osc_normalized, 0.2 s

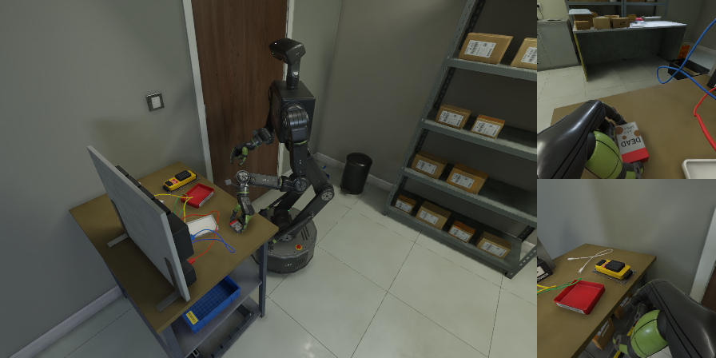R 322 95 121, 38 59 -71, 85 -53 0, 19, tips 15 23 124, 15 71 125, 6 43 74, -10 41 66, -21 39 59. L 338 460 16, 46 36 -81, 61 -79 0, 37, tips 15 -12 124, 15 -84 126, 7 -44 64, -10 -41 57, -21 -41 52. Base. Camera 336 1299 909, -13 -79 -60, -99 14 3

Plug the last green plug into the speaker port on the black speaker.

[0.000, 0.000, 0.000, 0.000, 0.000, 0.000, 0.62, 0.000, 0.000, 0.000, 0.000, 0.000, 0.000, 0.000, 0.000, 0.000, 0.000, 0.000, 0.000, 0.000, 0.000, 0.000, -0.002, 0.001, 0.012, -0.001, 0.000, -0.007, 0.54, 0.000, 0.000, 0.000, 0.000, 0.000, 0.000, 0.000, 0.000, 0.000, 0.000, 0.000, 0.000, -0.003, -0.008, -0.007, 0.000, 0.000, 0.000]
